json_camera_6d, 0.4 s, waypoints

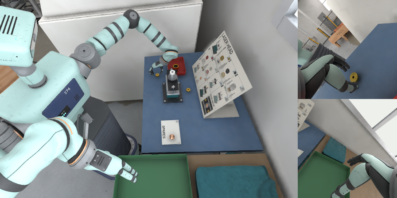R -83 195 427, 11 57 82, 91 28 -32, 81, tips 13 -10 103, 18 89 104, 3 90 105. L 57 -184 1062, 11 57 82, 99 -4 -11, 44, tips 13 -11 104, 18 -67 105, 3 -68 105. Base. Camera 801, -11 -57 -82
{"right": {"position": [-0.083, 0.195, 0.427], "rotation": [0.406, -0.775, 0.484, 0.907, 0.278, -0.315], "gripper": 0.081, "thumb": [0.013, -0.010, 0.103], "index": [0.018, 0.089, 0.104], "middle": [0.003, 0.090, 0.105]}, "left": {"position": [0.057, -0.184, 1.062], "rotation": [0.029, -0.823, 0.568, 0.994, -0.037, -0.105], "gripper": 0.044, "thumb": [0.013, -0.011, 0.104], "index": [0.018, -0.067, 0.105], "middle": [0.003, -0.068, 0.105]}, "base": [0.000, 0.000, 0.000]}

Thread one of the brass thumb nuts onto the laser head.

{"right": {"position": [-0.083, 0.195, 0.427], "rotation": [0.406, -0.775, 0.484, 0.907, 0.279, -0.315], "gripper": 0.081, "thumb": [0.013, -0.010, 0.103], "index": [0.018, 0.089, 0.104], "middle": [0.003, 0.090, 0.105]}, "left": {"position": [0.059, -0.175, 1.075], "rotation": [0.030, -0.823, 0.567, 0.994, -0.037, -0.107], "gripper": 0.031, "thumb": [0.013, -0.018, 0.104], "index": [0.018, -0.060, 0.105], "middle": [0.003, -0.060, 0.105]}, "base": [0.000, 0.000, 0.000]}
